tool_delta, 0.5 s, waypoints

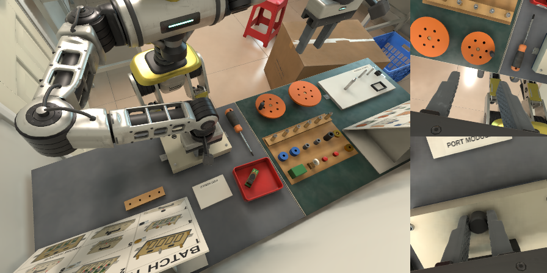R 13 593 268, 0 100 0, -91 0 -40, 23. L 290 337 462, 0 100 0, -92 0 -40, 50. Base. Camera 1451, 4 88 48, 100 -5 0

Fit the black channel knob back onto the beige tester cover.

R500500489500500500522 L500500500 B500500500
